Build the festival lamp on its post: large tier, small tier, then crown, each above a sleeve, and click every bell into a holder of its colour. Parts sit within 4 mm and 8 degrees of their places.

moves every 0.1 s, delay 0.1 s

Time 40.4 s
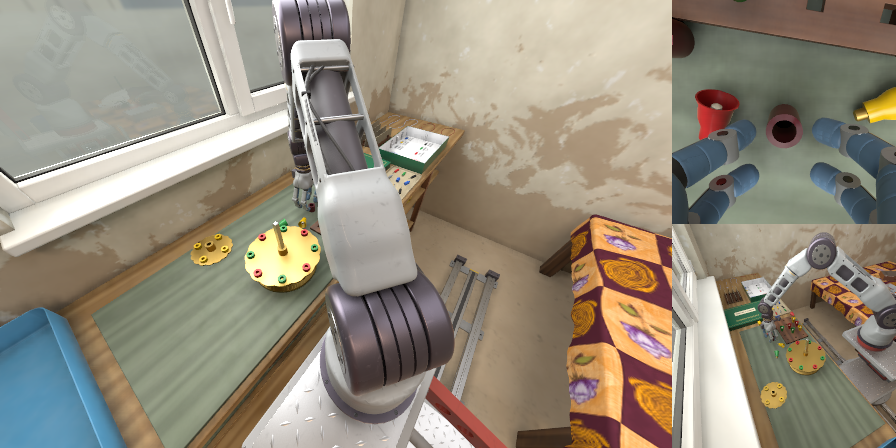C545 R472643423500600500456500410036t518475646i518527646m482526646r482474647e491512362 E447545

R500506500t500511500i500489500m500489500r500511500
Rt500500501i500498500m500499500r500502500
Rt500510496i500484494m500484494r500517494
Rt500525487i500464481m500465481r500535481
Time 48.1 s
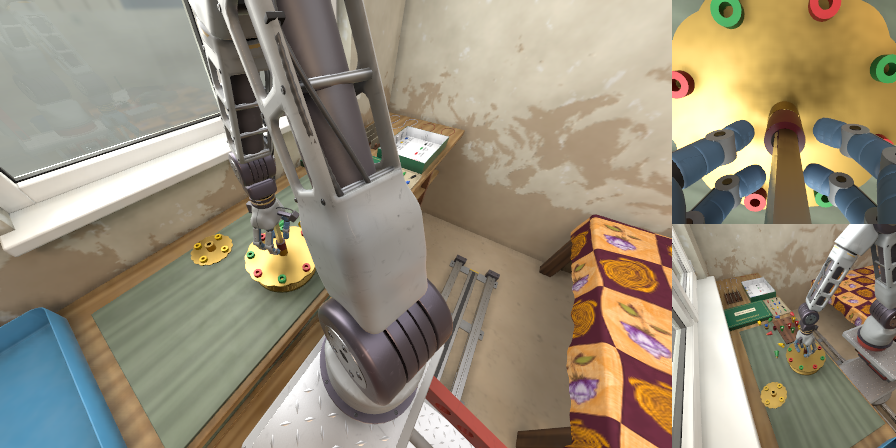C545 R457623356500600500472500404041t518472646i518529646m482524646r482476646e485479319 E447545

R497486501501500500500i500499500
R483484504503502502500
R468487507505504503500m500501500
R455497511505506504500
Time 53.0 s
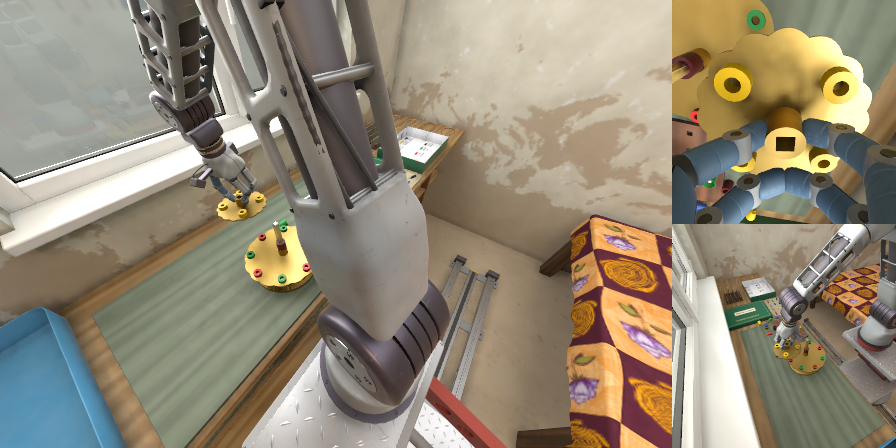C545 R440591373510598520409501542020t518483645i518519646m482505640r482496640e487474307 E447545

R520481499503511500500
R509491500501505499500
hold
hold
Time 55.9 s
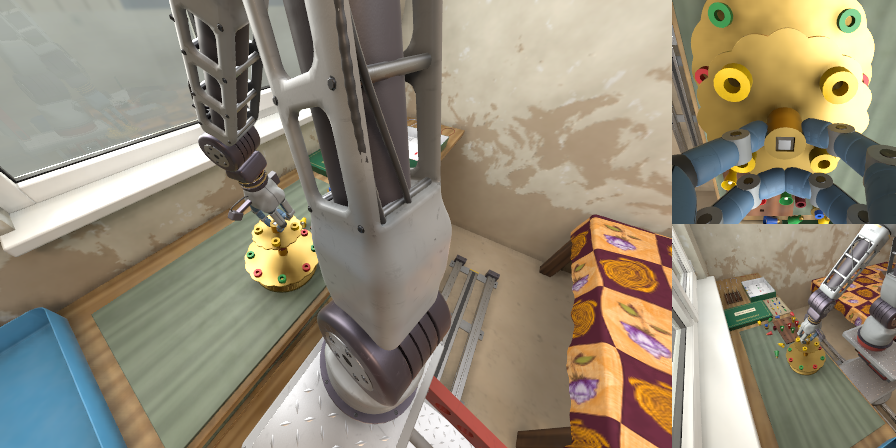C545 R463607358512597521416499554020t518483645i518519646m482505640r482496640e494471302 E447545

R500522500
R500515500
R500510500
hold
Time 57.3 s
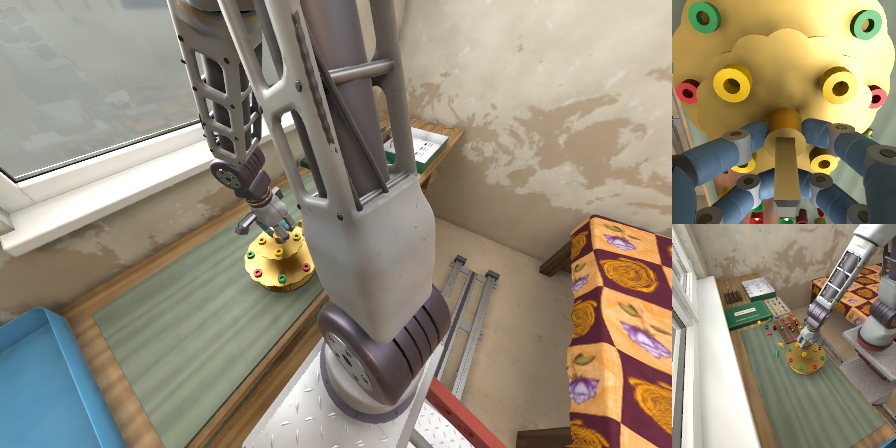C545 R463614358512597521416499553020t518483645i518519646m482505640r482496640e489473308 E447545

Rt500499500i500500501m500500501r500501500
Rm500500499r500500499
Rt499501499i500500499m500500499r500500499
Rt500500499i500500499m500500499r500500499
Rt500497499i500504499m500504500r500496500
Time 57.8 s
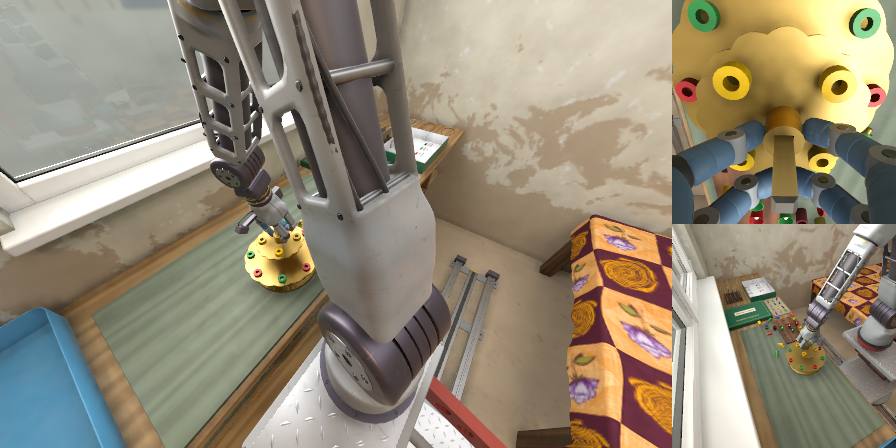C545 R463614358512597521416499554025t518480646i518521646m482507641r482493641e489473308 E447545

Rt500492500i500508500m500514503r500486503
Rt500490501i500508500m500516504r500483504
Rt500494501i500504500m500515504r500485504
R500498500t500499501m500509503r500490503
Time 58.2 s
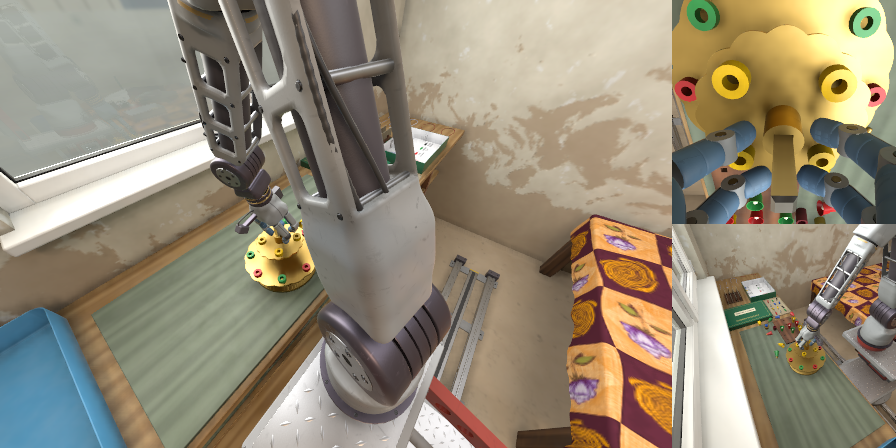C545 R463614358512597521416499554042t518471646i518528646m482522645r482478645e489473308 E447545

R500491500t500502501i500499501m500505502
R501484501500502501500m500503501r500497501
R510478509501511506500
R520477519502520510500
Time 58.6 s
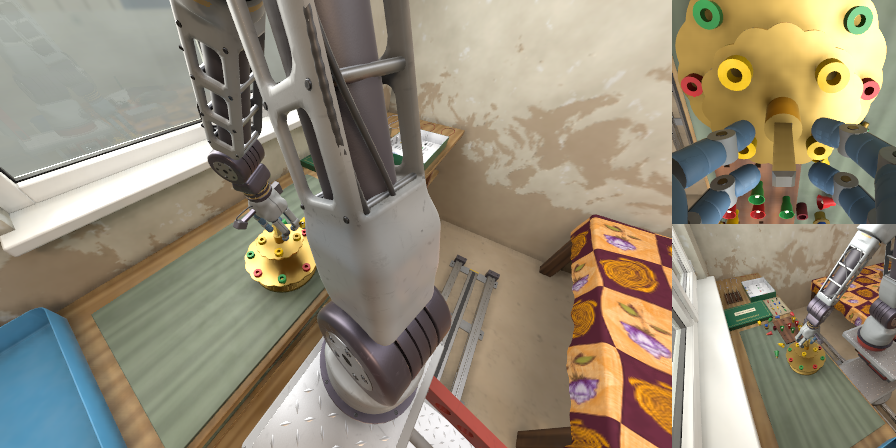C545 R464609359510597521419496558039t518472647i518528647m482527647r482473646e494471304 E447545

R530481527502528512500
R533488530500532512500
R535493532499533513500
R534496533500533513500
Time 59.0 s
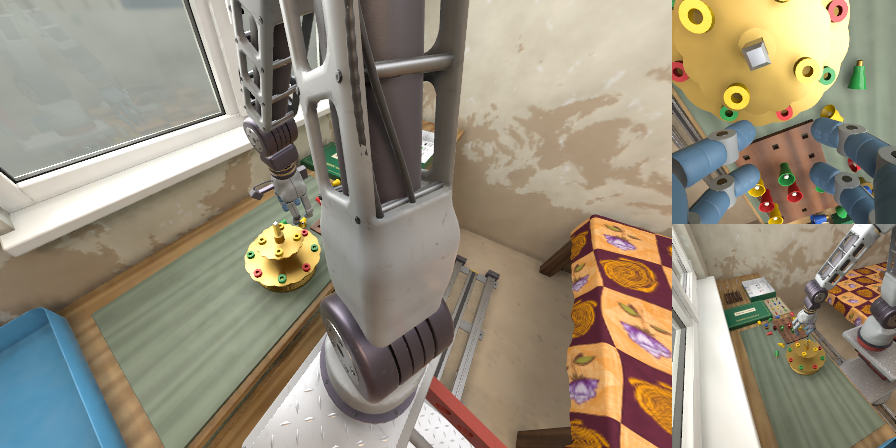C545 R476603371501598519452484586039t518473647i518527647m482527647r482473646e503470304 E447545

R532501535500533513500
R529505537500533513500
R527510540499533513500
R524513542499532513500
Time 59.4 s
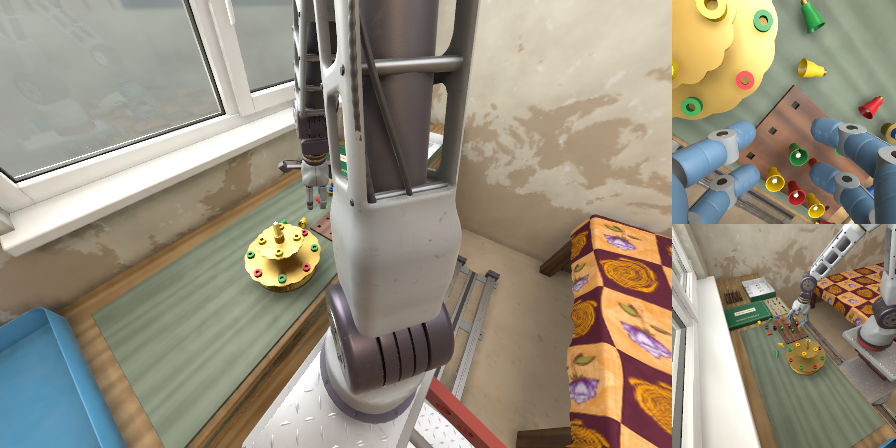C545 R488604386491598519500481598039t518473647i518527647m482527647r482473646e508472314 E447545

R520518544499531513500
R517521545500530513500
R513526548500530513500
R511528548500529512500
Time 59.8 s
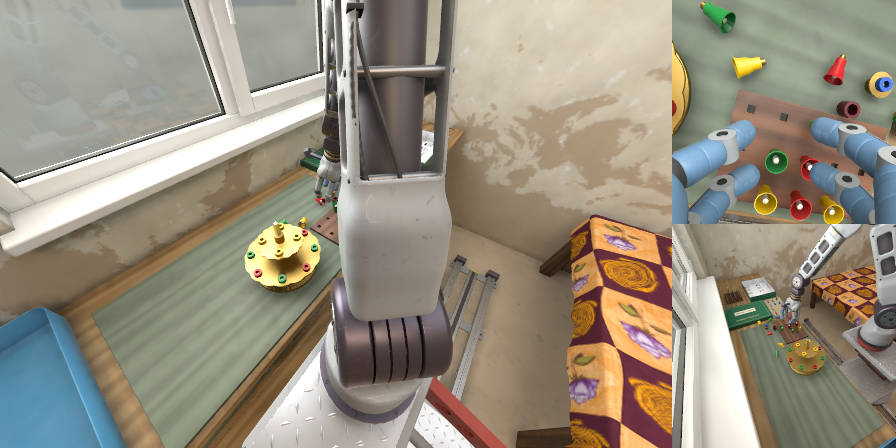C545 R495611403483596523539486591039t518473647i518527647m482527647r482473646e511477326 E447545

R508532549501528512500
R506533549501526511500
R504534547501523510500
R502531543501518508500
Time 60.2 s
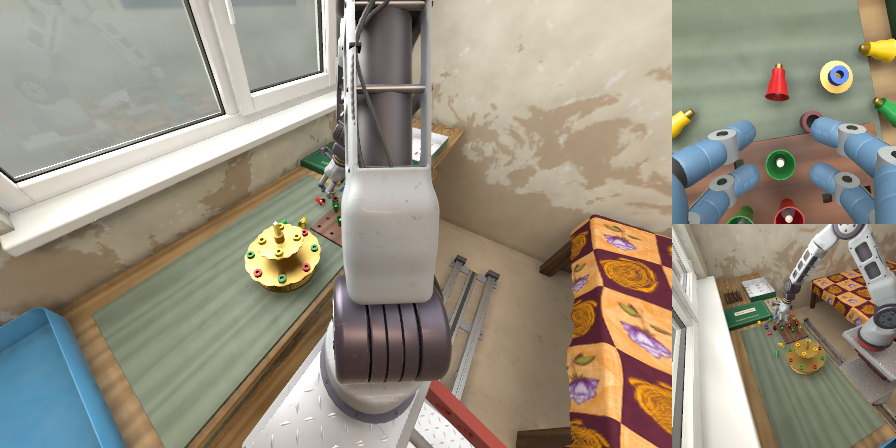C545 R498626425477592531575497566039t518473647i518527647m482527647r482473646e514493349 E447545

R501524533502513506500
R501515522502508503500
R500506510
R499502504
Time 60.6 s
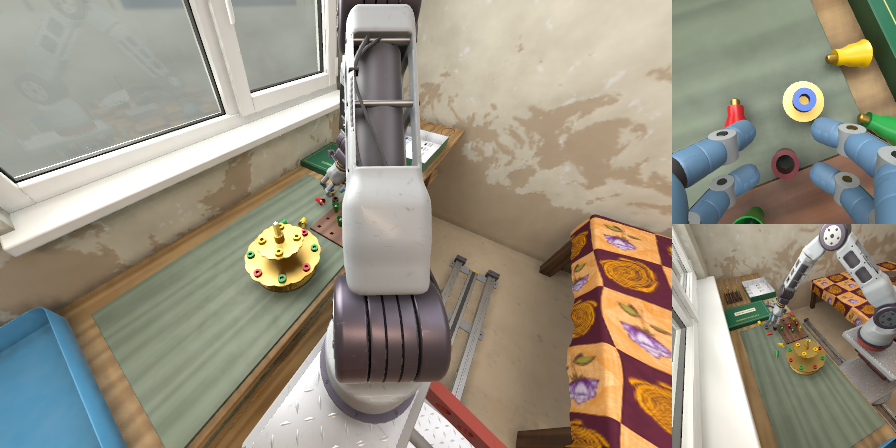C545 R498633435476591535583500556039t518473647i518527647m482527647r482473646e514500356 E447545

R499500501500500500500
hold
hold
R499503499500496500500
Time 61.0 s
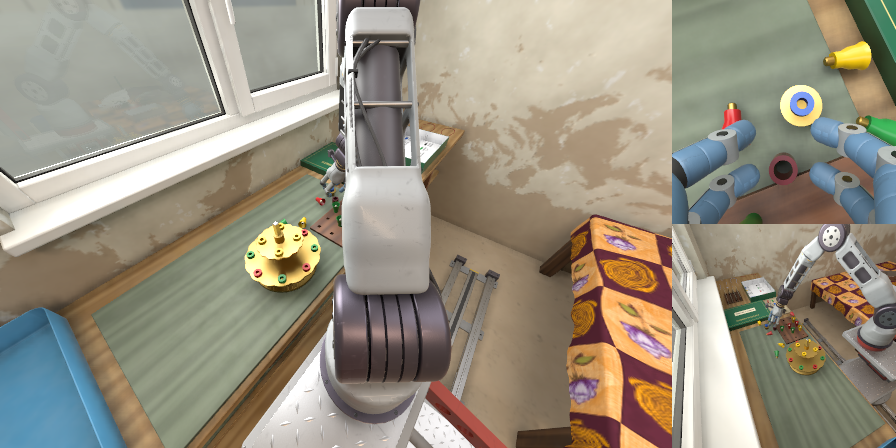C545 R498633436476591535583500556039t518473647i518527647m482527647r482473646e514501357 E447545

R499508498500492500500
R499515498501488500500
R499520499501487500500t500503500i500497500m500498500r500501500
R499520499500491500500t500506500i500494500m500495500r500504500
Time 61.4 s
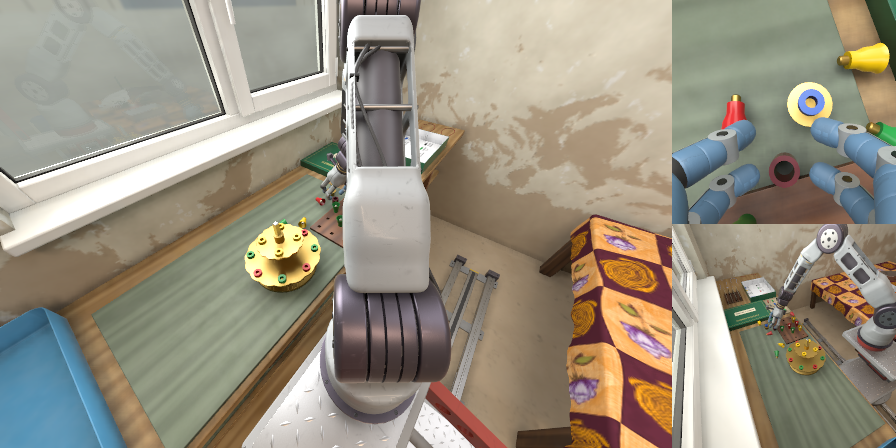C545 R497639435472590532574500567038t518473647i518527647m482527647r482473646e516505360 E447545

R500515500
R500508500t500506500i500494500m500495500r500504500
Rt500506500i500494500m500495500r500504500
Rt500506500i500494500m500495500r500504500
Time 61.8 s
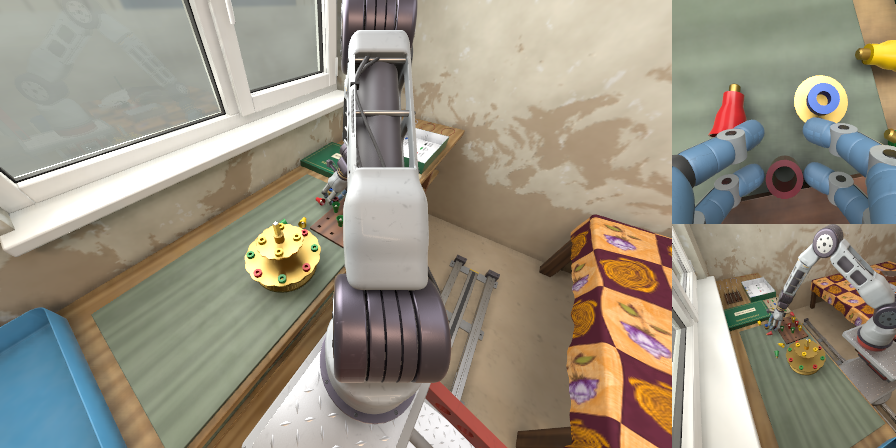C545 R497643435471591531572500569025t518480647i518521647m482522647r482477646e516508363 E447545

Rt500506500i500494500m500495500r500504500
Rt500506500i500494500m500495500r500505500
Rt500506500i500494500m500500499r500499500
Rt500506500i500494500r500499500
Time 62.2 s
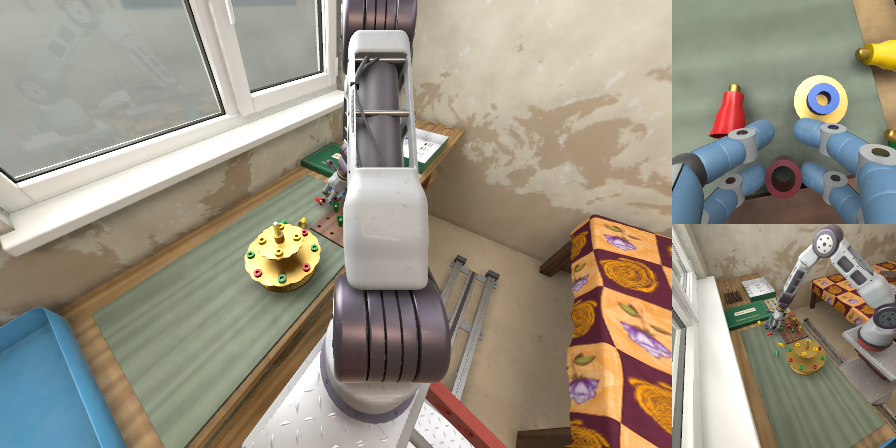C545 R497643435471591531572500569009t518488647i518513647m482519647r482479647e516508363 E447545

Rt501506500i500494500
Rt501506499i500494499
Rt500501499i500498499r500502499
Rt500510495i500484492m500484495r500518494
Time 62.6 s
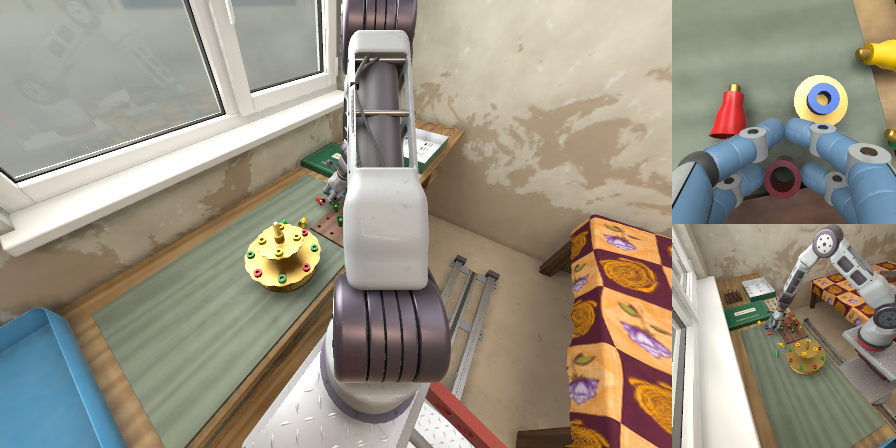C545 R497643435471591531572500569000t519494647i518508647m482519646r482478647e516508363 E447545

Rt500523486i500466478m500465483r500537482
Rt500534474i500454459m500451465r500550465
Rt500530479i500459467m500456471r500545471
Rt500523484i500467475m500464479r500537479
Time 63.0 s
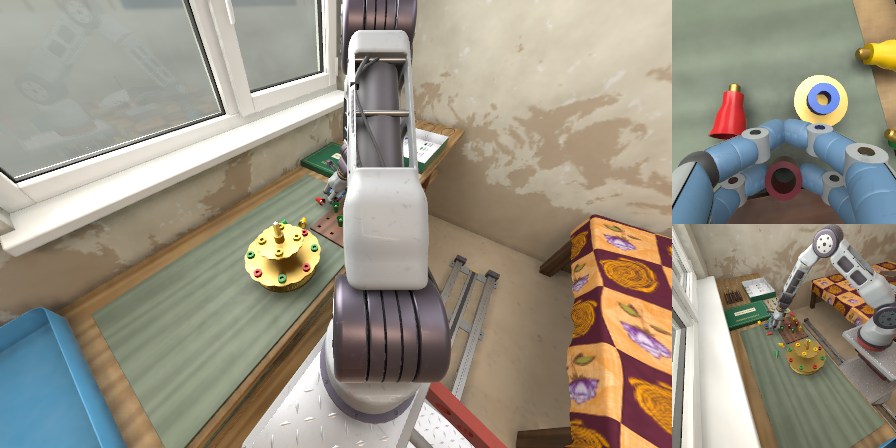C545 R497643435471591531572500569000t519496645i518505645m482516645r482482646e516508363 E447545

Rt500516490i500475484m500472487r500529487
Rt500509494i500484490m500481492r500520492
Rt500502498i500494497m500490497r500510497
Rt500498500i500501500m500497500r500504499
Rt500498500i500501500
Ri500501500m500496499
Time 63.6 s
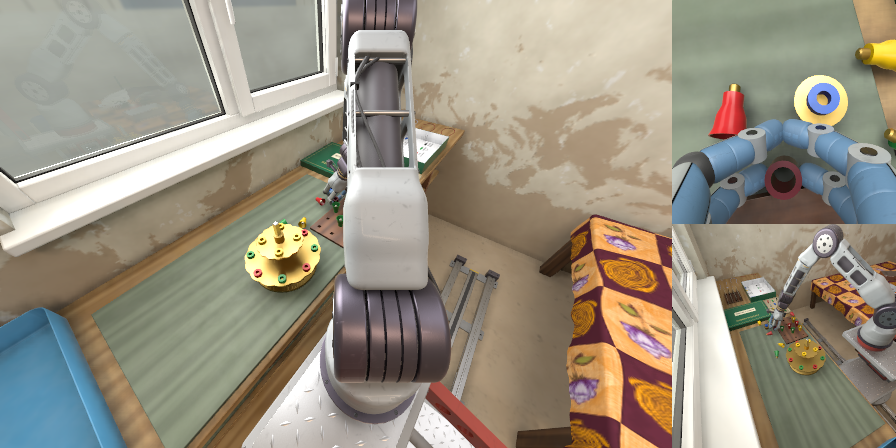C545 R497643435471591531572500569000t519493645i518506645m482518646r482481646e516508363 E447545

hold
Rt500516490i500478486m500472486r500528487
Rt500530479i500461467m500455469r500545470
Rt500534473i500456458m500448459r500552459
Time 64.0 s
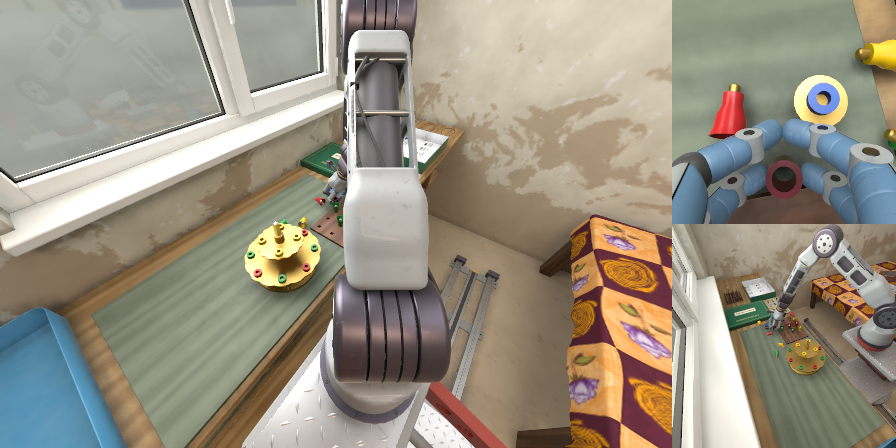C545 R497643435471591531572500569000t519494644i518505644m482517646r482482646e516508363 E447545

Rt500527480i500463468m500455469r500546468
R499495499500499500500t500521485i500470477m500462477r500539476
R499487499501498500500t500515491i500477485m500470485r500532484
R492477493501495500500t500508495i500485492m500478491r500523490
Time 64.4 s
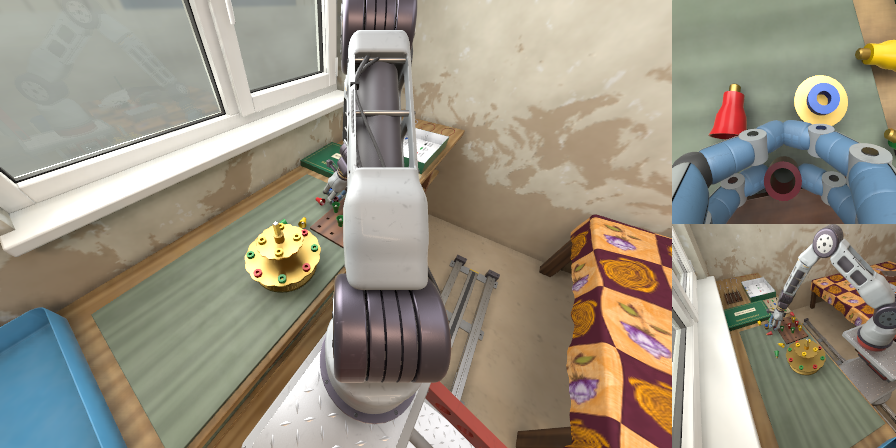C545 R497642435470590531572500570000t519496643i518505643m482516645r482482646e516506362 E447545

R479469483501490501500t500501498i500495498m500487496r500514495
R466465473500485501500t500495501i500505502m500497499r500504499
R459466468500482501500t500495501m500497499
R456468465500479501500i500505502
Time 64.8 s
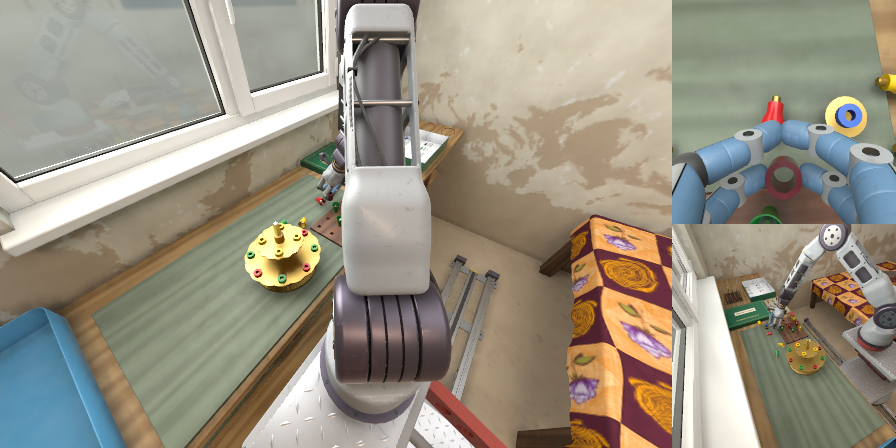C545 R487629427465590527560499580000t519492643i518506644m482518646r482481646e511496352 E447545

R456469462499477501500t500506498i500492497m500486495r500514495
R459469459499476501500t500523488i500470480m500464481r500535481
R463469456499476501500t500535476i500456460m500450462r500550463
R468469452499476501500t500530477i500460463
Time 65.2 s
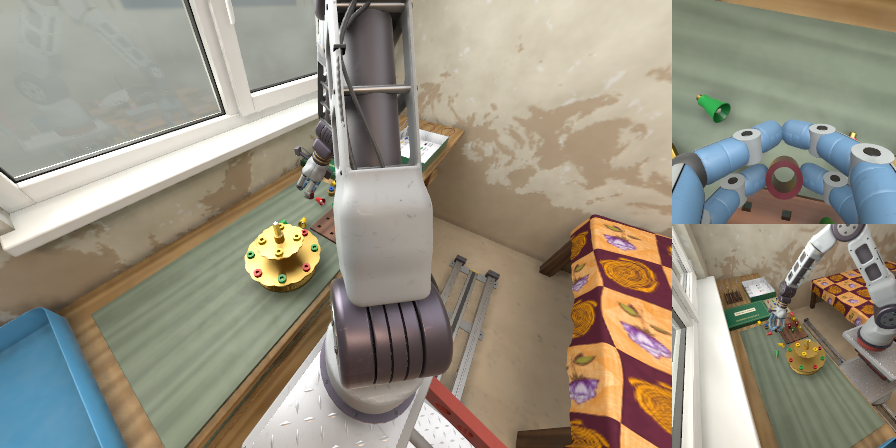C545 R470616410458590514532500595000t519495642i518505643m482517646r482482646e506486340 E447545

R473469449498477500500t500524483i500466473m500457472r500543472
R479469447498477500500t500517488i500473481m500465480r500536480
R483469445498478500500t500511493i500481488m500473487r500528487
R487469443499478500500t500504497i500490495m500482493r500520493
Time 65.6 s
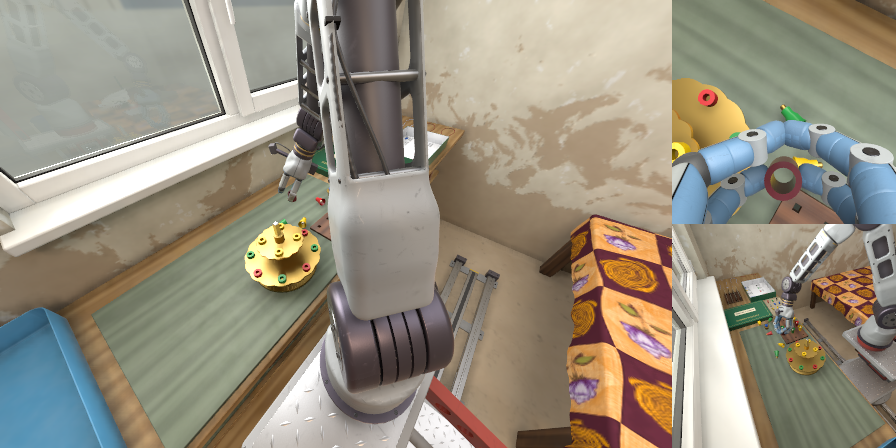C545 R461605391456590501504501600000t519496642i518505643m482516645r482482646e504479329 E447545

R490470441499479499500t500498500i500500501m500491497r500510497
R494471443500480499500t500494502i500506503m500497499r500504499
R496473445500482499500m500497499
R497477454500486500500i500504502
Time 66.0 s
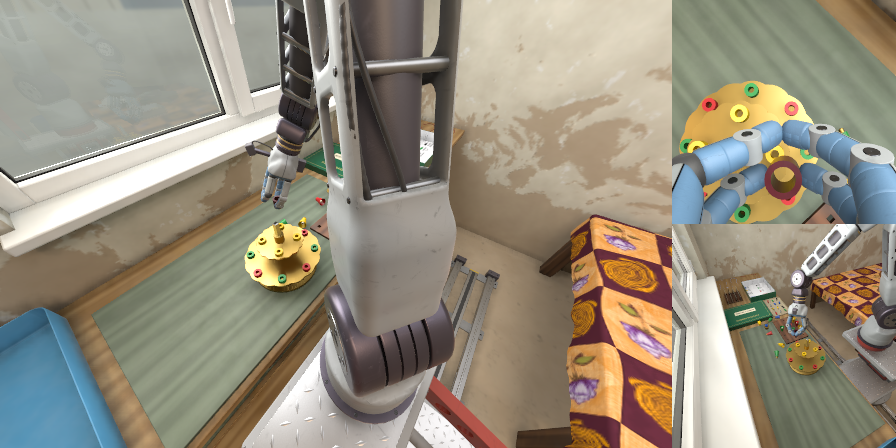C545 R457592365459590487471501596001t519491643i518507645m482518646r482481647e506470306 E447545

R498483467500490500500t500515493i500480488m500475489r500526488
R499490482500494500500t500530481i500461469m500457472r500544471
R499496492t500535474i500455457m500448459r500552459
Rt500527481i500463469m500454468r500546468
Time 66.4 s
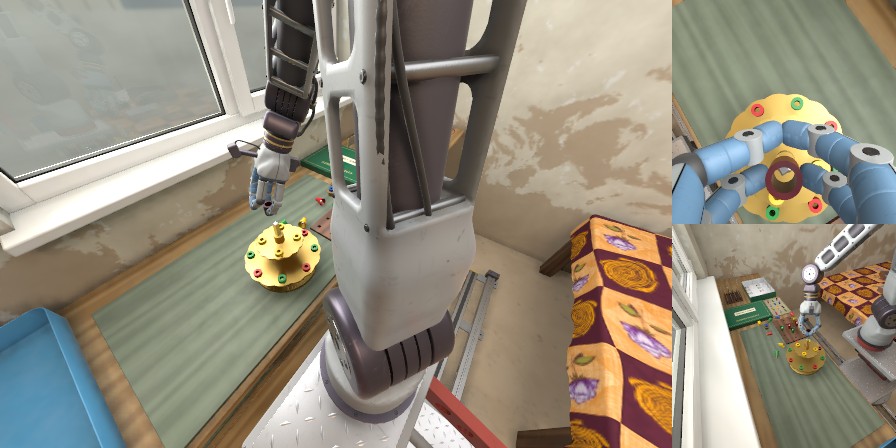C545 R456585352462591483459500591000t519495642i518504642m482517645r482483645e509467297 E447545

R500500500500500500500t500520487i500470478m500461476r500539477
Rt500514492i500477486m500468484r500532484
Rt500508495i500486492m500477490r500524490
Rt500501499i500495498m500486495r500514495
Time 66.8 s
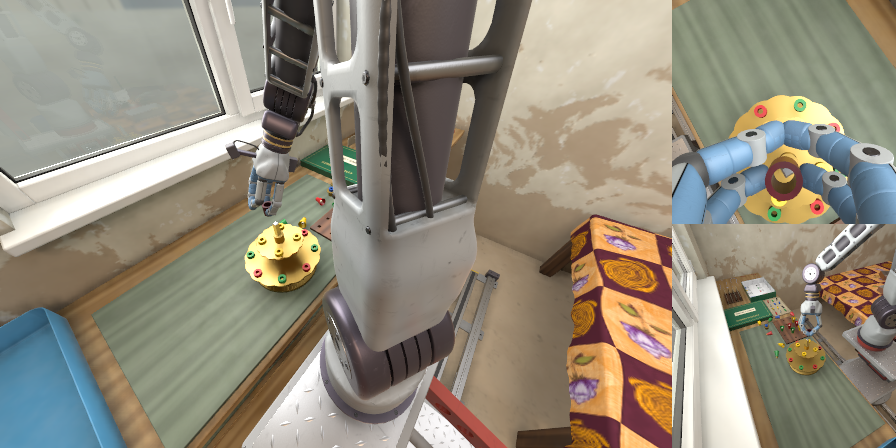C545 R456585352462591483459500591000t519495642i518505643m482517646r482482646e509467297 E447545

Rt500495502i500505503m500496499r500504499
Rt500495502i500505503m500497499r500504499
Rr500504499
Rt500513494i500481489m500475489r500525489
Rt499529482i500462469m500456472r500544472
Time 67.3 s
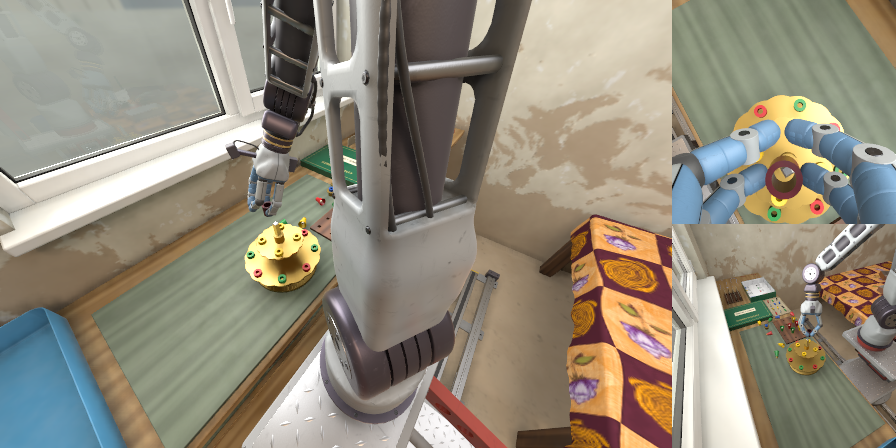C545 R456585352462591483459500591003t519490644i518509645m482518646r482481646e509467297 E447545

Rt499534474i500457457m500448459r500552459
Rt500526481i500464469m500454468r500546468
Rt500520486i500471478m500461476r500540476
Rt500513491i500478485m500468483r500532483
R501505501t500507495i500487492m500477489r500524489
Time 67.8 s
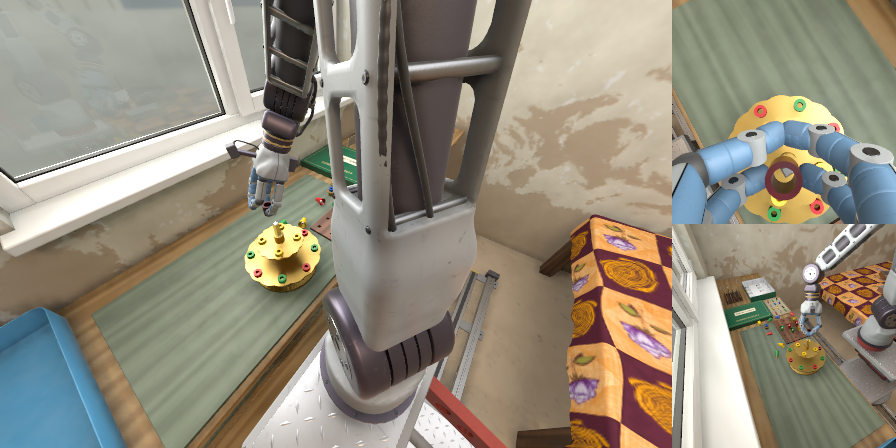C545 R456585352462591483459500591000t518495641i518505642m482517646r482482646e509467297 E447545

R503513503t500501499i500495498m500486495r500514495
R504518503t500495502i500505503m500496499r500504499
R503517503501500500500t500495502i500506503m500497499r500503499
R502515502t500496502i500505503m500496499r500504499
